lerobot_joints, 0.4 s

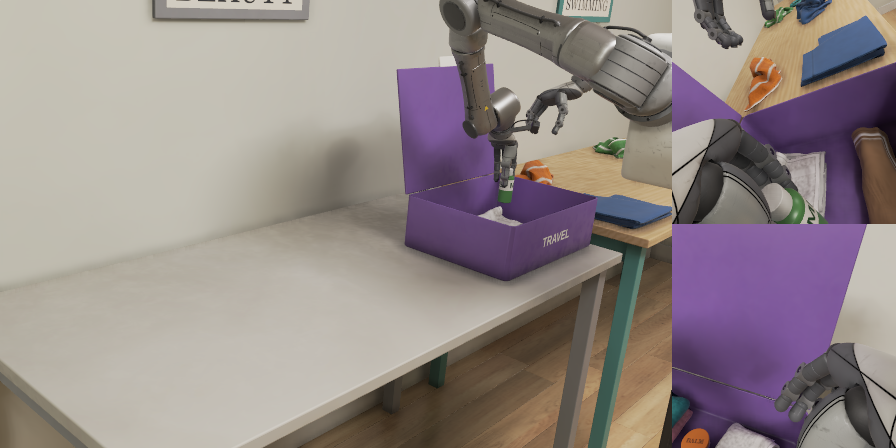R joints 65 99 -82 128 76 -29 64, 556 -361 303, -8 44 -90, 100 -1 -10, 54, tips 13 16 134, 25 86 135, 6 86 135, -11 87 132. L joints 108 19 -130 97 -1 -8 127, 532 -161 188, -6 -2 -100, -44 90 1, 28, tips 15 -28 134, 25 -73 135, 7 -72 135, -11 -68 131. Torso joints 826. Base. Camera -479 1556 667, 65 -69 -31, -71 -70 7
{"right_j1.pos": 65.1, "right_j2.pos": 99.1, "right_j3.pos": -81.7, "right_j4.pos": 127.8, "right_j5.pos": 75.6, "right_j6.pos": -28.9, "right_j7.pos": 63.7, "right_grip.pos": 52, "right_thumb_x.pos": 12.9, "right_thumb_y.pos": 15.7, "right_thumb_z.pos": 134.0, "right_index_x.pos": 24.9, "right_index_y.pos": 86.0, "right_index_z.pos": 135.3, "right_middle_x.pos": 6.4, "right_middle_y.pos": 86.1, "right_middle_z.pos": 135.1, "right_ring_x.pos": -11.3, "right_ring_y.pos": 86.9, "right_ring_z.pos": 131.5, "left_j1.pos": 107.7, "left_j2.pos": 18.6, "left_j3.pos": -129.7, "left_j4.pos": 97.5, "left_j5.pos": -0.7, "left_j6.pos": -8.1, "left_j7.pos": 127.1, "left_grip.pos": 27, "left_thumb_x.pos": 14.9, "left_thumb_y.pos": -28.5, "left_thumb_z.pos": 134.0, "left_index_x.pos": 25.0, "left_index_y.pos": -72.9, "left_index_z.pos": 135.3, "left_middle_x.pos": 7.0, "left_middle_y.pos": -72.4, "left_middle_z.pos": 134.8, "left_ring_x.pos": -11.0, "left_ring_y.pos": -68.1, "left_ring_z.pos": 131.4, "t1.pos": 825.6, "forward.pos": 0.0, "left.pos": 0.0, "turn_left.pos": 0.0}

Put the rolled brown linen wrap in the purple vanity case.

{"right_j1.pos": 65.0, "right_j2.pos": 99.1, "right_j3.pos": -81.7, "right_j4.pos": 127.8, "right_j5.pos": 75.5, "right_j6.pos": -28.8, "right_j7.pos": 63.7, "right_grip.pos": 53, "right_thumb_x.pos": 13.2, "right_thumb_y.pos": 15.0, "right_thumb_z.pos": 133.8, "right_index_x.pos": 24.9, "right_index_y.pos": 86.5, "right_index_z.pos": 135.1, "right_middle_x.pos": 6.4, "right_middle_y.pos": 85.6, "right_middle_z.pos": 135.3, "right_ring_x.pos": -11.4, "right_ring_y.pos": 86.5, "right_ring_z.pos": 131.5, "left_j1.pos": 100.6, "left_j2.pos": 13.9, "left_j3.pos": -130.2, "left_j4.pos": 90.6, "left_j5.pos": -4.9, "left_j6.pos": -9.6, "left_j7.pos": 128.8, "left_grip.pos": 13, "left_thumb_x.pos": 17.0, "left_thumb_y.pos": -44.5, "left_thumb_z.pos": 130.0, "left_index_x.pos": 23.6, "left_index_y.pos": -60.3, "left_index_z.pos": 131.8, "left_middle_x.pos": 7.1, "left_middle_y.pos": -69.4, "left_middle_z.pos": 133.9, "left_ring_x.pos": -11.0, "left_ring_y.pos": -68.0, "left_ring_z.pos": 131.4, "t1.pos": 826.1, "forward.pos": 0.0, "left.pos": 0.1, "turn_left.pos": 0.0}
